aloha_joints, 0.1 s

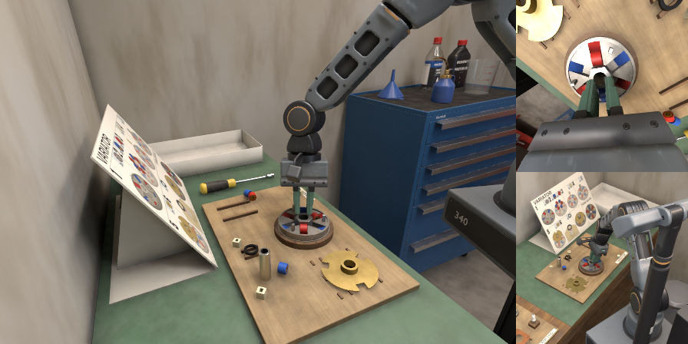R joints 20 35 104 19 43 -111, 499 -114 65, 5 22 -97, 97 -23 0, 14. Torso joints 531. Camera 632 417 403, -7 -90 -42, -99 10 -5
[0.346, 0.612, 1.822, 0.330, 0.758, -1.931, 0.15, 0.531]

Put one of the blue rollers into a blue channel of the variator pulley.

[0.346, 0.623, 1.820, 0.332, 0.750, -1.939, 0.26, 0.531]
